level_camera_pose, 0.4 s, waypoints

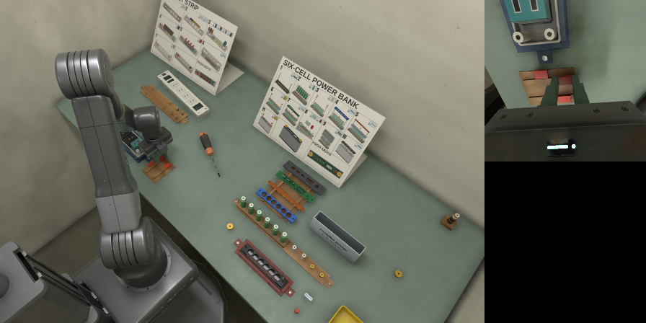R -296 1101 733, 0 100 0, 70 0 72, 23. Base. Camera 1944, 1 84 54, 100 -1 0
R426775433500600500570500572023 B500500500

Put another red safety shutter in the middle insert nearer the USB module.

R425771434500600500570500572013
